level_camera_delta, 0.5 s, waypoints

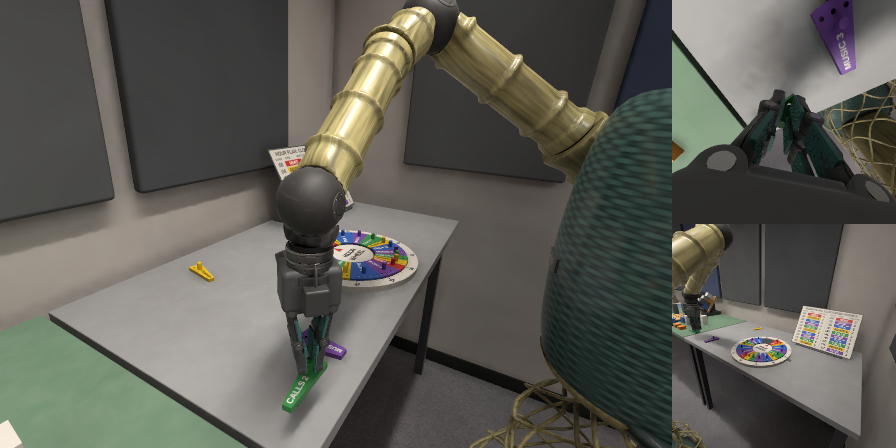R -27 344 399, 0 100 -1, 95 0 30, 10. Camera 417, 2 33 94, 100 -5 0

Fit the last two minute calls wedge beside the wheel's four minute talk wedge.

R488488614500443500490
